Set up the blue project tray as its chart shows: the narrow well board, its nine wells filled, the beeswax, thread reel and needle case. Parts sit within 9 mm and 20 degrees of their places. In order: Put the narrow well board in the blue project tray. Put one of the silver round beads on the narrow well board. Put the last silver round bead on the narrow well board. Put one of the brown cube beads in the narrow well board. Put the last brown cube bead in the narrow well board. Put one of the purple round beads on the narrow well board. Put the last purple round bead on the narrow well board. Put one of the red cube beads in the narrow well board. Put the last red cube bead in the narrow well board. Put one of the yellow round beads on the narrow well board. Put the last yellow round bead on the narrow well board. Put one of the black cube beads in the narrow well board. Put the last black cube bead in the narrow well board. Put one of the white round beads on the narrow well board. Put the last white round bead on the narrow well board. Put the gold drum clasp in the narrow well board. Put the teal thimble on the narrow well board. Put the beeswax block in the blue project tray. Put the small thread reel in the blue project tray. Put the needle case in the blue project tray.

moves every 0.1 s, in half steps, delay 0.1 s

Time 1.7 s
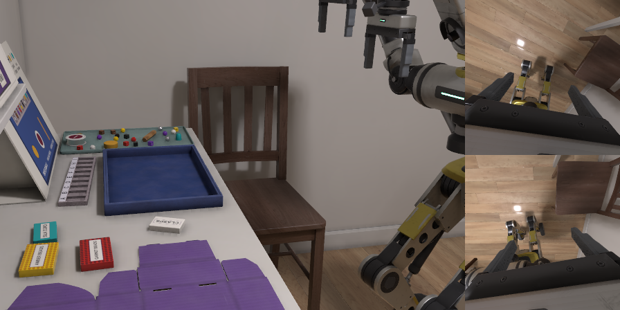C520 R572543616500600500458500591110e613515669 L590557550500600500458500591110e643515504

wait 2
R499500504500502500500
R497498512498506502500
R495498521495510503500
R494498529495512505500
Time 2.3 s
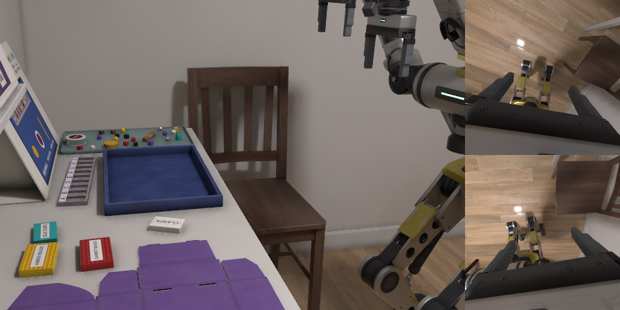C520 R571542618499600499460501592110e613516670 L589557550500600500458500591110e643515504

R490500535495516505500
R489500541493518505500e518518531
R488502546490522506500e521522535
R488506553489524506500e520530539
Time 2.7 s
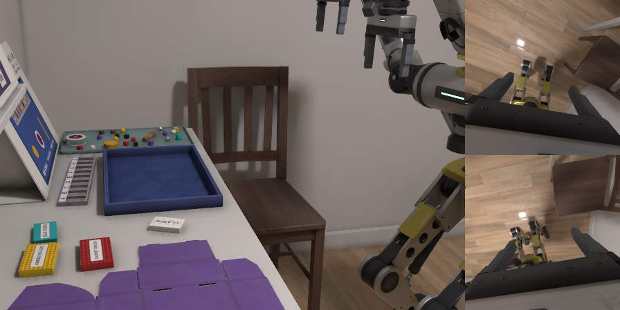C520 R569542626495600494472505596110e615519676 L589557550500600500458500591110e643515504

R488510557487526505500e517538543
R485514560485528505500e517544545
R485518560485528505500
R485526558483528502500
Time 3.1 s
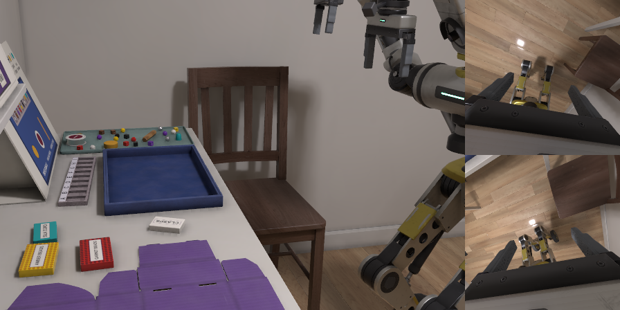C520 R566545638489598484491515598110e619527685 L590557550500600500458500591110e643515504

R484532554484528500500
R481538549484526500500
R477542540482524500500
R475546529482522498500
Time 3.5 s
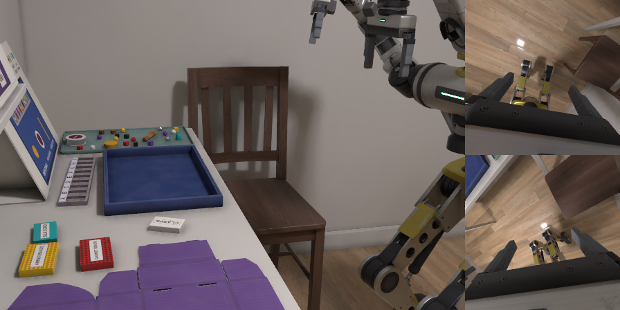C520 R563552649484595474510528596110e620541695 L590557550500600500458500591110e643515504

R471550518482520496500e481568522
R470550506484518497500e472570516
R467550491484514497500e461568508
R466546476487508495500e455562500
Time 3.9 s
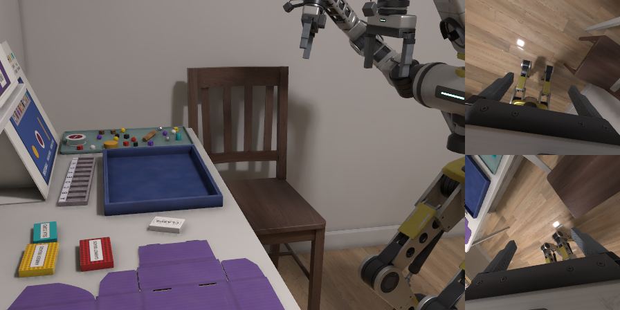C520 R556563652482592464524540589110e616556700 L589557550500600500458500591110e643515503

R467542464489504495500e446556492
R471540453493498494500e441550487
R476536443495492495500e442536483
R481532437497486493500
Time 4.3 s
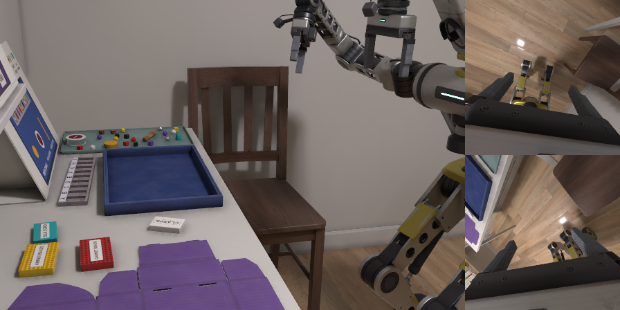C520 R550572644485589457527545585110e605569698 L589557550500600500458500591110e643515504

R488528434499480494500e447518472
R494526435503478495500e449508470 Le500498498
R499522438505476495500e455496472 Le500502500
R503516441509476496500e460488469
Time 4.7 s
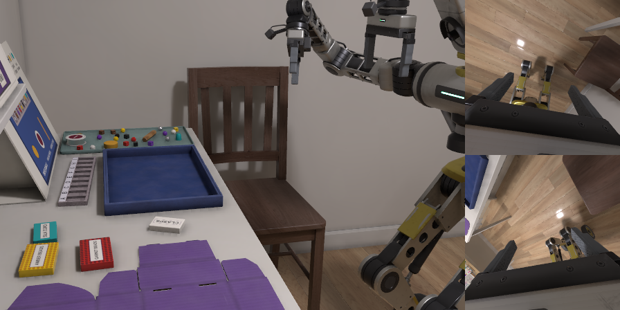C520 R547578630495590457516543589110e593572693 L589557550500600500458500591110e643515503

R504514446511478496500e462482469
R505512450513480499500e462478467
R506508454515480499500e470472471
R507508460516482501500e473470472
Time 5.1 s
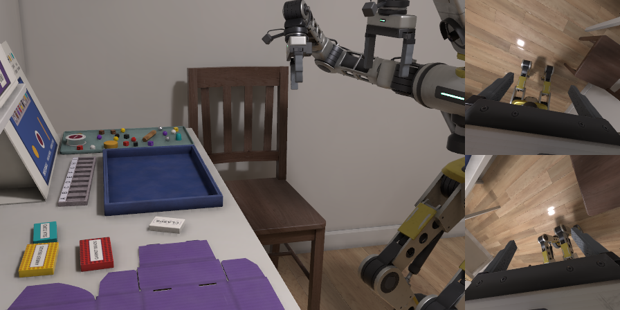C520 R548580618504594465502535594110e585569686 L590557550500600500458500591110e643515504

R505504468516486503500e481466475
R506504475516488501500e485462476
R504502480518488502500e487462477
R503502486518490504500e491462477
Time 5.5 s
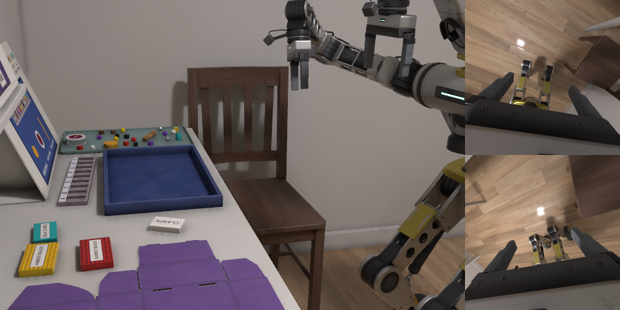C520 R550581612506597477492523597110e580561680 L590557550500600500458500591110e643515504

R502500490515494505500e496466483
R503498495515496505500e498468483
R501498496516496503500e499468485
R500498500514496503500
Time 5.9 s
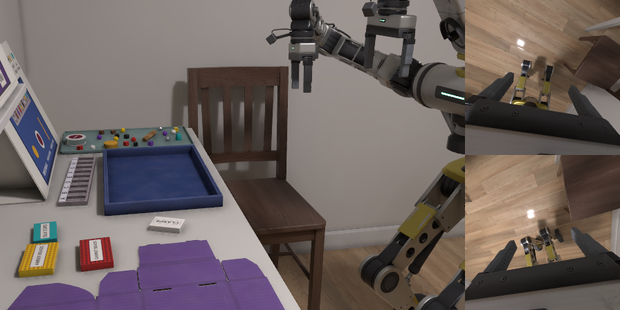C520 R550581610503599490486511598110e578554676 L589557550500600500458500591110e643515504

R500496502509498504500e504476491
R500498502509500504500
R500496502507500504500e504480493
R500498502506500501500e503484495
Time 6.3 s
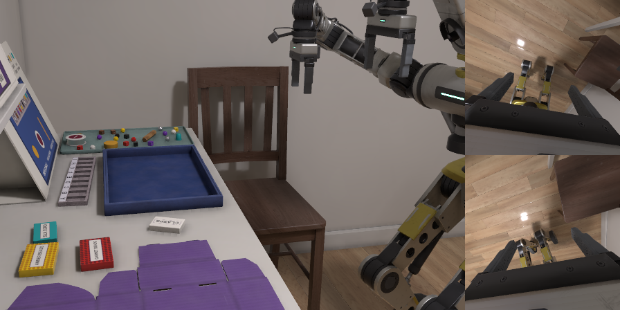C520 R550581610501600498485502599110e579549674 L590557550500600500458500591110e643516504

R500500502504500501500e503490497
Re500496498
hold
hold
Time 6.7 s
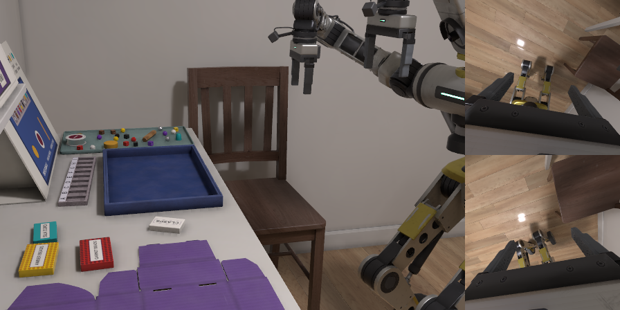C520 R550581611500600500485500599110e579547673 L589557550500600500458500591110e643515504

hold
B502500500
B507500500
B515500499
R498500500 B525500499
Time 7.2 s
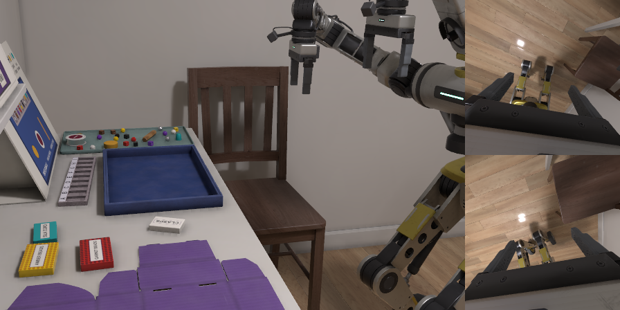C520 R548581610500600500485500599110e578547673 L588557550500600500458500591110e642515503

B534500498
B542500498
B549500498
B555500498
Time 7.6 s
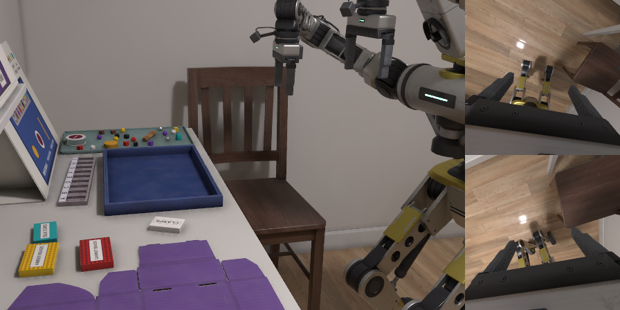C520 R535581604500600500485500599110e567547668 L574557544500600500458500591110e629515498

B560500497
B564500497
B568500497
B570499497
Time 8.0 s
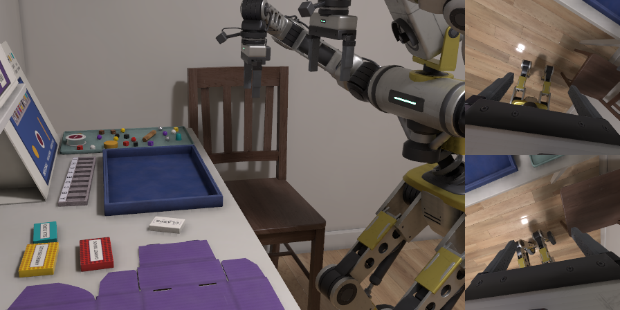C520 R511581594500600500486500599110e544547658 L550557533500600500459500591110e606515487

B571499496
B571500496
B570500497
B568500497
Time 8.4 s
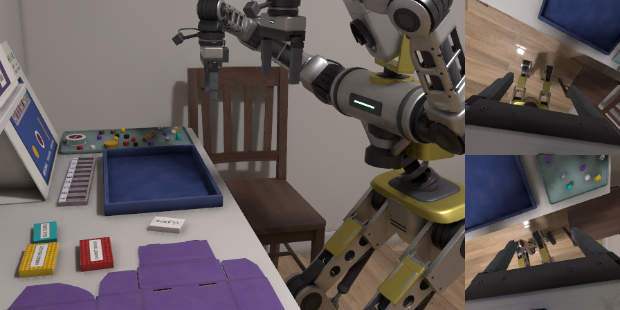C520 R483581583500600500487500599110e518547646 L521557522500600500460500592110e577515475

B565500497
B560500497
B554500497
B548500498
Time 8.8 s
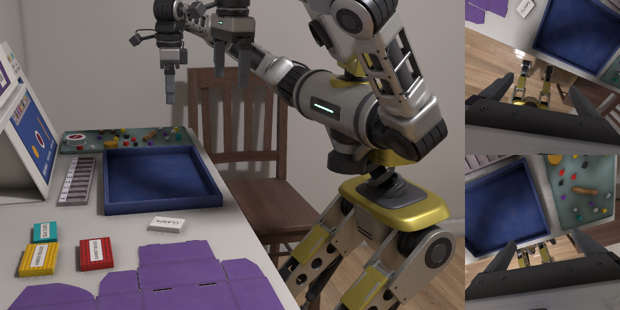C520 R458581573500600500488500599110e493547636 L496557512500600500461500592110e551515464

B541500498
B534500498
B525500499
B516500500
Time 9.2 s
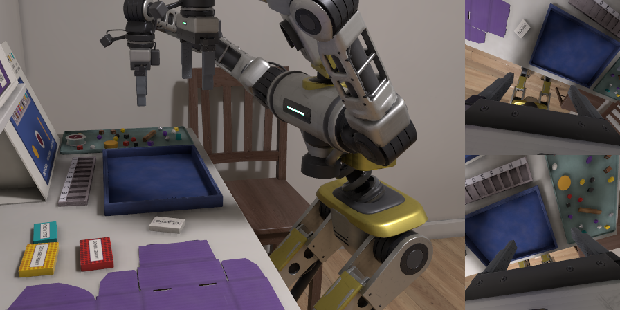C520 R443581567500600500489500599110e477547629 L480557506500600500461500592110e533515457

B508500500
hold
hold
R489508485500500500460 L505500479
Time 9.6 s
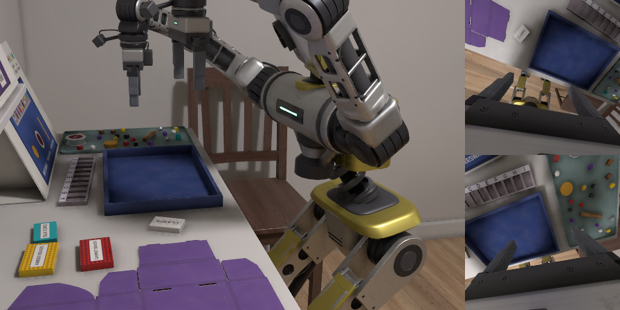C520 R441581566500600500489500599110e472547628 L478557504500600500461500592110e529515456

R475518466500498500460 L510500455
R463528447500498500460 L515500434
R452534436500498500474 L517500422e534510446
R446540427500498500500 L518500416e539512445
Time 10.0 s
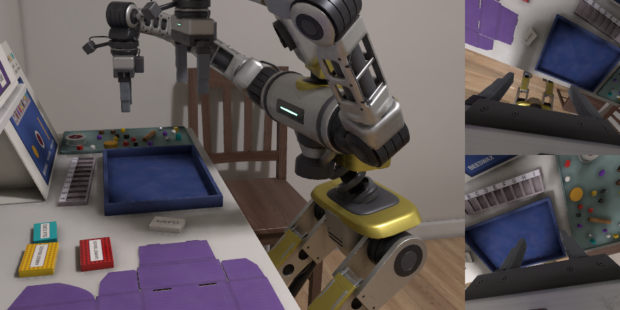C520 R435585558500600500488500599054e469545622 L480557494500600500461500592110e532516449

R444542420 L520500416e539514445
R440544417500498502500 L520500416e536516448
R440546419500498502500 L518500416e537520451
R443554424500496502500 L518500416e537522455
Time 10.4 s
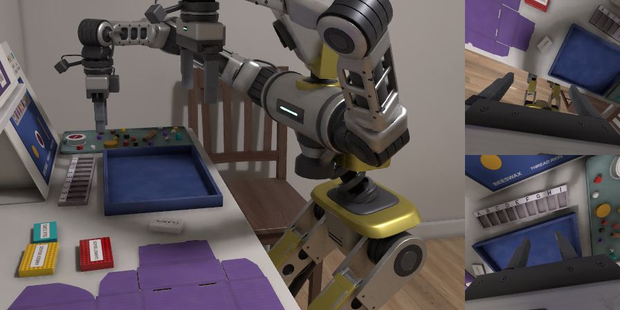C520 R422594541500600500486500599051e460545605 L484557476500600500462500592110e541519437

R449560432 L518500416e536522459
R465566453 L519500420
R483568476500498502500 L518500428
R493554492 L512500447
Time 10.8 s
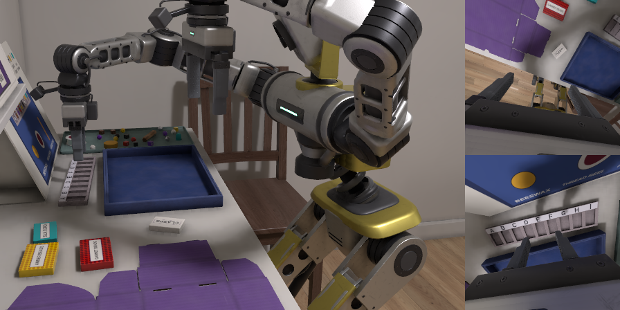C520 R414607529500600500485500599051e454550589 L488557459500600500462500592110e548524428

R498536498 L508500465
R500518502498500500500 L504500482
R500508502 L502500492
R500502500
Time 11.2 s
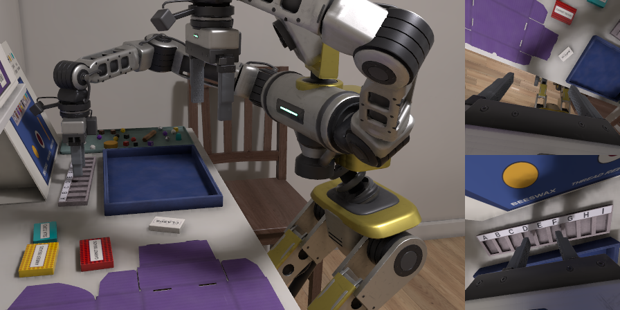C520 R413614529500600500484500599051e453554589 L490557452500600500462500592110e551527424

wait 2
R500500500
R500502500
R500510498
R500520498
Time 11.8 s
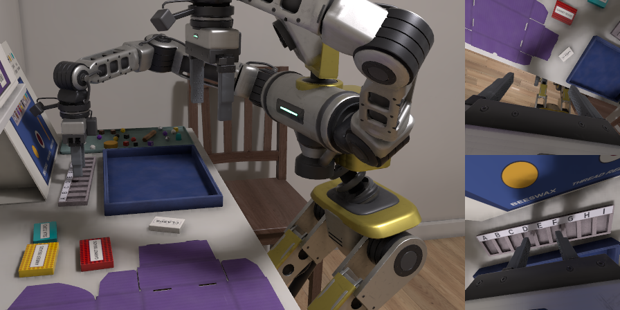C520 R413614528500600500484500599051e453554589 L490557452500600500462500592110e551527424

R500522498
R500520500
hold
hold
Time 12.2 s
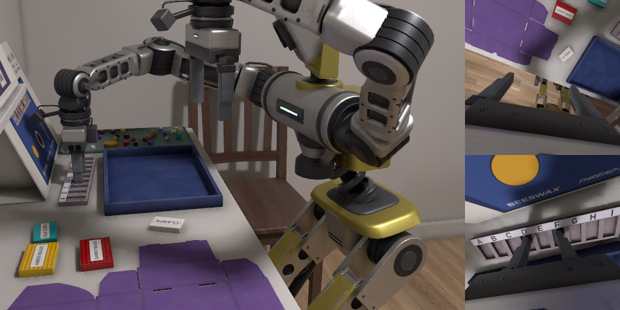C520 R413619528500600500484500599051e452556589 L490557452500600500462500592110e551527424

R500500500
R500500500500500500460
R500500500500500500460
R500500500500500500461
hold
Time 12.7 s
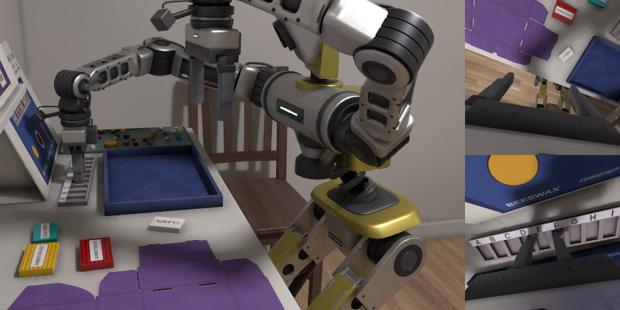C520 R413619528500600500484500599038e452556589 L490557452500600500462500592110e551527424

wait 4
R500480500
R502458500e507474497
R513442499500498500500
R527440500
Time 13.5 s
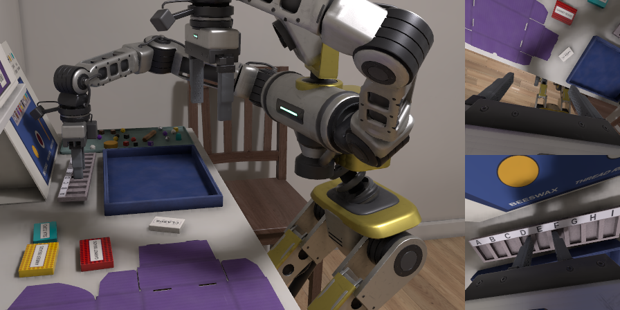C520 R413615528500600500484500599038e453554589 L490557452500600500462500592110e551527424

R546454498500496500500
R564474498500496500500
R572490497500496500500
R572500497500496498500
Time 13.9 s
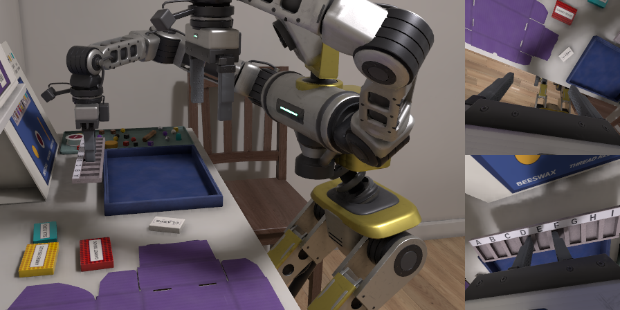C520 R422605528499600500481500598038e455548593 L490557452500600500462500592110e551527424

R570512497500496498500
R564522498500496498500
R539526498e502500509
R515526499
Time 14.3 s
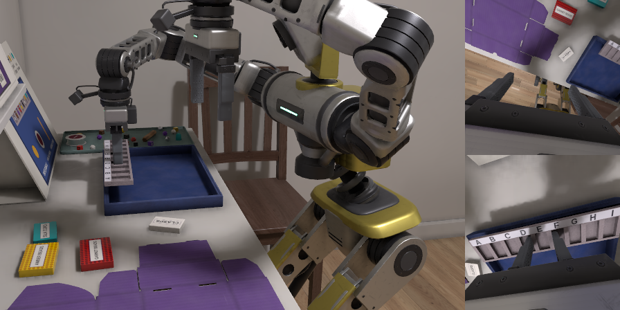C520 R437607527500600500478500598038e456548597 L490557452500600500462500592110e551527424

R502518500
R500510500
hold
hold
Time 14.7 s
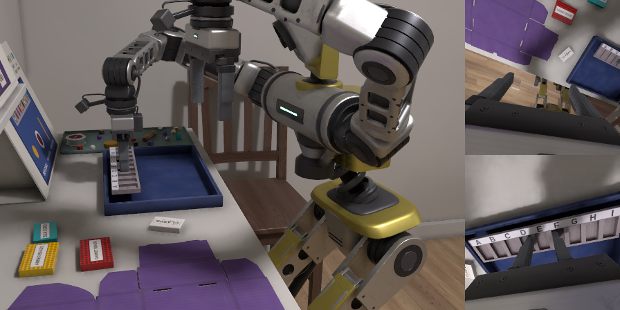C520 R439611527500600500478500598038e456548597 L490557452500600500462500592110e551528424

hold
R498510502
R498520502
R500526502
R500524500500500502500
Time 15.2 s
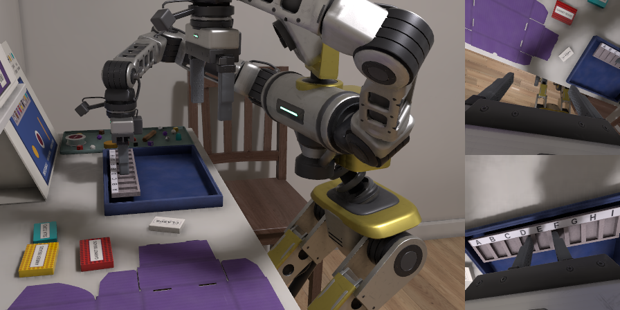C520 R439613527500600500478500598038e456549597 L490557452500600500462500592110e551528424

R500520500
R500512500500500500511
hold
R500502500
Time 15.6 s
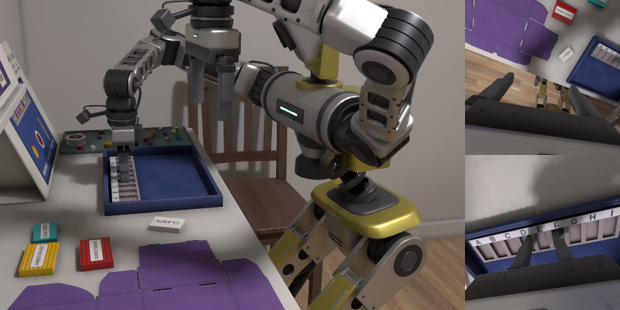C520 R439618528500600500478500598049e455551597 L490557452500600500462500592110e551528424

hold
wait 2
R500478500
R501456504500500500475
R505446526
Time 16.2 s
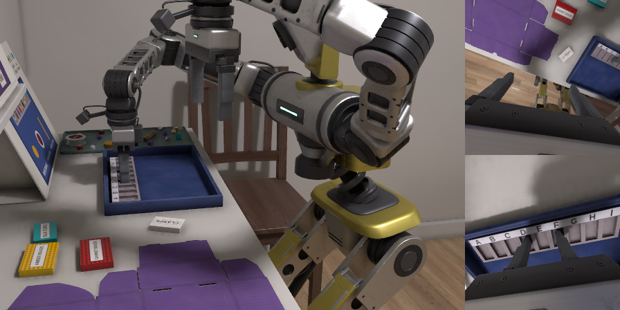C520 R439616528500600500478500598049e455551597 L490557452500600500462500592110e551528424

R511450552
R516466575e529490574 L500498500
R520486588e533502583
R520498595e538516590
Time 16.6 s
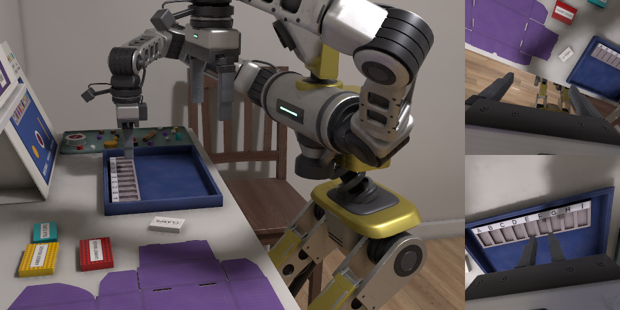C520 R441606537500600500478500598024e460548607 L490557452500600500462500592110e551528424

R522500595
R522500595
R522500595
R520500595
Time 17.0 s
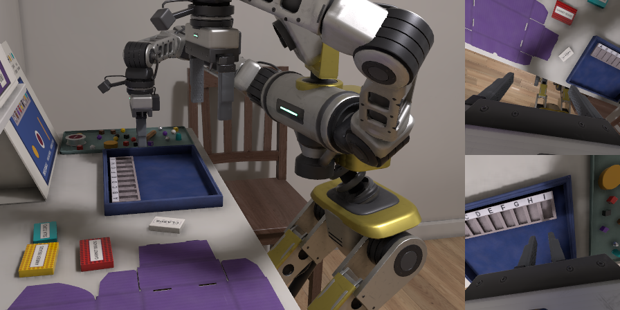C520 R446606557500600499478501598024e468553626 L490557452500600500462500592110e551527424

R520500595
R520500596
R520500596
R520500595
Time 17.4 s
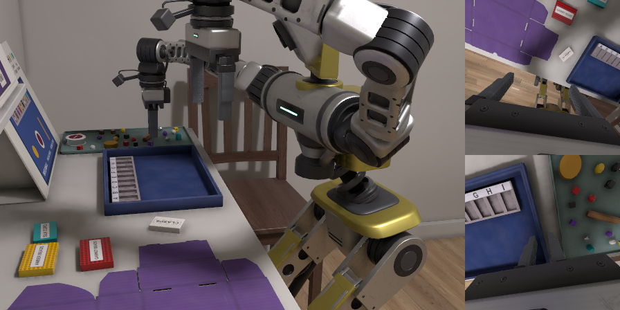C520 R450606578500600499478501598024e481564642 L490557452500600500462500592110e551527424

R521502593
R518506586
R517512573
R510518547e535540510
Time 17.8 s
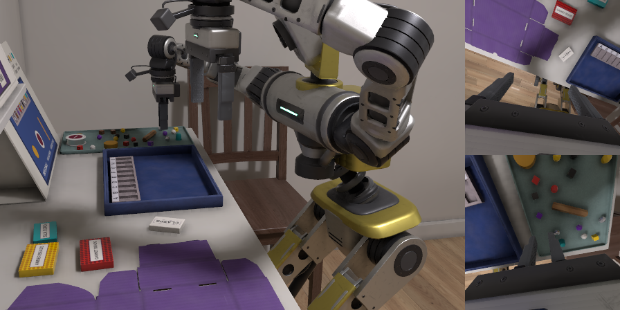C520 R454607597500600499478501598024e496578651 L490557452500600500462500592110e551527424

R504522521
R499516504
R498508502
R498502500
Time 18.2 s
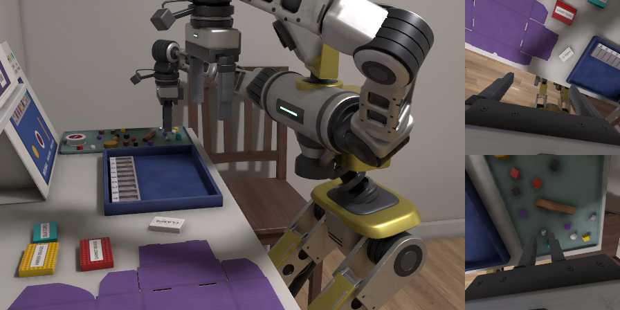C520 R456610603500600500478500598024e501583652 L490557452500600500461500592110e551527424

hold
hold
hold
R502518502
R502534502
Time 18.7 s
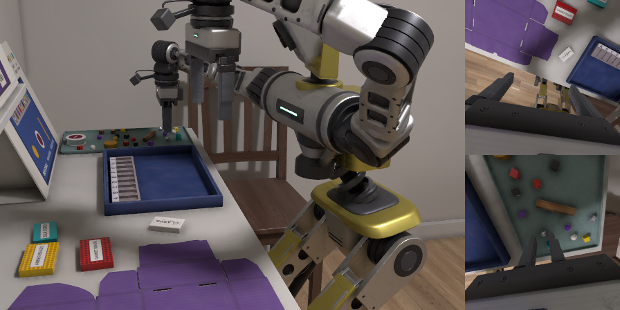C520 R456611603500600500478500598024e501583652 L490557452500600500462500592110e551527424

R502534502
R500522500
R500512500
hold
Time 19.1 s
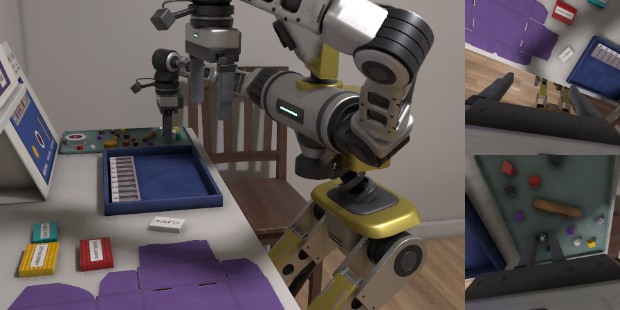C520 R456617604500600500478500598024e503585653 L490557452500600500462500592110e551527424

hold
R500500500500500500476
hold
hold
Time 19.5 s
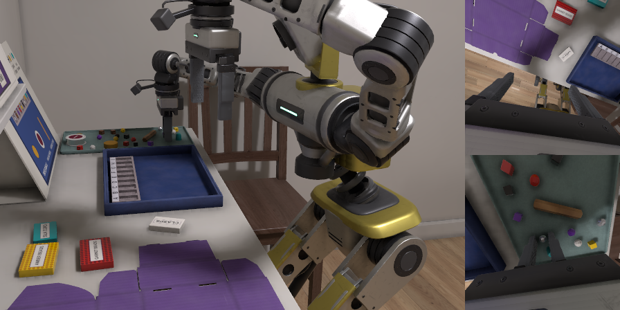C520 R456617604500600500478500598022e504585653 L490557452500600500462500592110e551527424

hold
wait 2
R500480500
R499458496
R496446472
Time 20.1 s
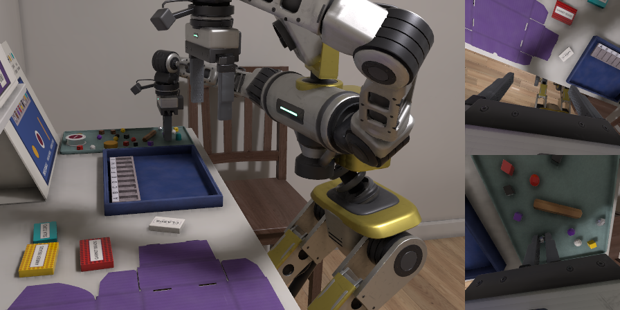C520 R456616604500600500478500598013e503585653 L490557452500600500462500592110e551527424

R494450445
R491468418
R489488399
R489498393
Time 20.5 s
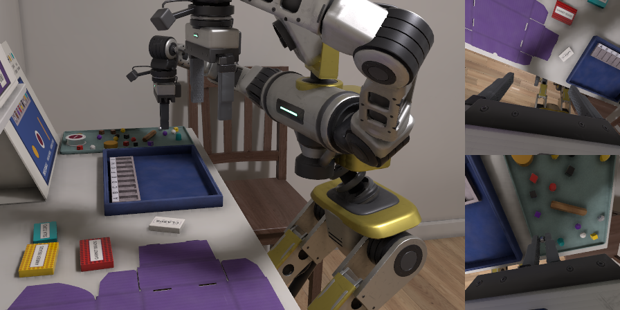C520 R455606593500600500478500598013e493575650 L490557452500600500462500592110e551527424

R489500391
R489500391
R489502391e431440421
R487502391e437444415
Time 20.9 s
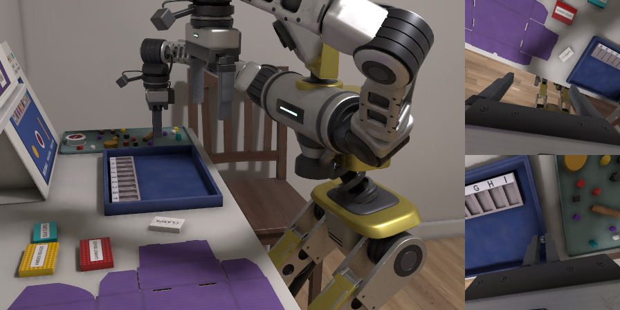C520 R452606570500600501478499598013e476560637 L490557452500600500462500592110e551527424

R487500391
R487500391
R487500391
R487500389e463474398
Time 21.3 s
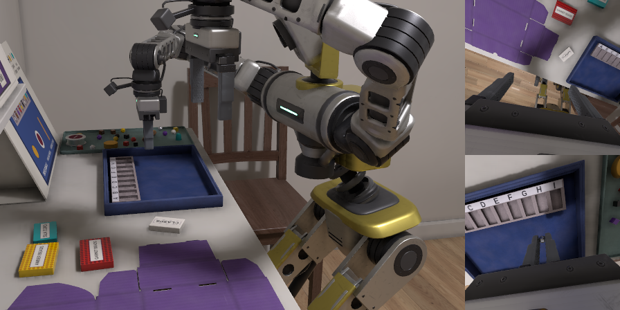C520 R450606547500600501478499598013e463550618 L490557452500600500462500592110e551527424

R487502391e472478396
R487502391
R487500391
R487500391
